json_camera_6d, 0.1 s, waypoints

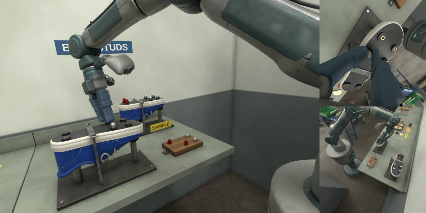R -171 41 548, 31 95 4, 73 -21 -66, 15. Camera 353, -7 -97 -25
{"arm": {"position": [-0.171, 0.041, 0.548], "rotation": [0.614, -0.231, 0.755, 0.726, -0.210, -0.655], "gripper": 0.015}}

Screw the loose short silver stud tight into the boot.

{"arm": {"position": [-0.174, 0.042, 0.546], "rotation": [0.990, -0.093, 0.107, 0.099, -0.082, -0.992], "gripper": 0.010}}
